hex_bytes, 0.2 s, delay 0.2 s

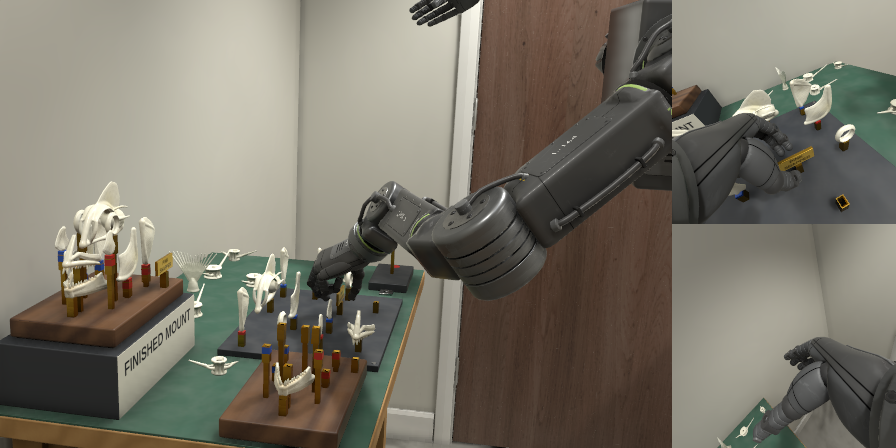R 168 -73 1534, -79 52 -31, -30 12 95, 81, tips 13 -10 103, 18 89 104, 3 90 105, -11 90 102, -24 88 86. L 17 384 1183, 8 91 40, 98 0 -19, 27, tips 13 -19 104, 20 -58 105, 5 -59 105, -9 -34 55, -18 -32 50. Base. Camera 424, 1 22 97, 100 -3 0

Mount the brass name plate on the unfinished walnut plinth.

800800800800800800000800800800800800800800800800800800800800800800800800800800800800C5A8017E67F27FC81E7F88008157F18098027E67FC7F87EA800800800
